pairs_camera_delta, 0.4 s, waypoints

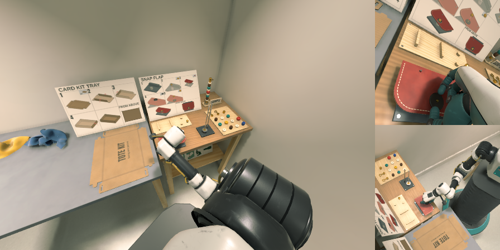R -79 103 747, -3 68 73, -4 -73 68, 14, tips 17 26 107, 17 66 108, 7 44 64, -10 42 58, -22 41 52. Base. Head -47 43. Camera 1434, 3 -71 -71

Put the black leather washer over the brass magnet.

position x=+1 y=+1 z=+2 grip=-4 thumb thumb_x=+0 thumb_y=+2 thumb_z=-1 index index_x=+0 index_y=-3 index_z=-1 middle middle_x=+0 middle_y=+0 middle_z=+0 ring ring_x=+0 ring_y=+0 ring_z=+0 little little_x=+1 little_y=-1 little_z=+1 | base forward=+0 left=+1 turn_left=+0.1 | head pan=+0.2 tilt=+0.0
